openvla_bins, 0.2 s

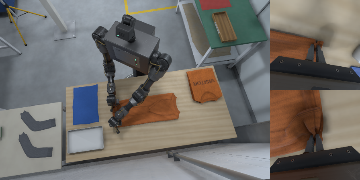R -202 151 1622, 4 32 95, -99 14 0, 8. L -174 340 1556, 4 32 94, -99 14 -1, 9. Base. Camera 1590, -5 -32 -95

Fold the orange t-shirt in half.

130 128 128 128 128 128 18 130 128 128 128 128 128 17 128 128 128
